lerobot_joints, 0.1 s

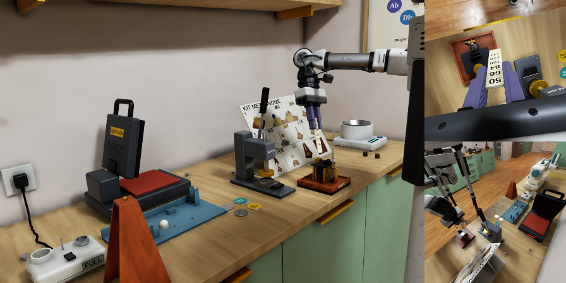R joints 49 101 -85 93 -62 107 -159, 698 -3 211, -35 3 -94, -42 89 19, 21. Torso joints 635. Camera -248 562 446, 95 -22 -24, -24 -97 -7
{"j1.pos": 48.5, "j2.pos": 101.3, "j3.pos": -85.4, "j4.pos": 93.1, "j5.pos": -61.9, "j6.pos": 106.8, "j7.pos": -158.5, "grip.pos": 19, "t1.pos": 634.9}

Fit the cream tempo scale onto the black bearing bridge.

{"j1.pos": 48.8, "j2.pos": 102.0, "j3.pos": -89.1, "j4.pos": 87.0, "j5.pos": -61.7, "j6.pos": 108.2, "j7.pos": -165.7, "grip.pos": 0, "t1.pos": 634.5}
